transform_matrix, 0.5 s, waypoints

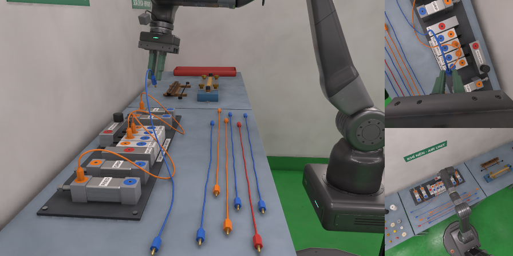R 652 -49 1022, 15 21 -97, 95 -30 8, 14. Base. Camera 457 857 1194, 9 -93 -34, -100 -9 -1
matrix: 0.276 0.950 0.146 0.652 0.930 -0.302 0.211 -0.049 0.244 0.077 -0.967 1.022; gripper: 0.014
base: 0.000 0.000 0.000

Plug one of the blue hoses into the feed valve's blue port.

matrix: 0.316 0.917 0.244 0.675 0.762 -0.398 0.510 -0.025 0.565 0.025 -0.825 0.971; gripper: 0.000
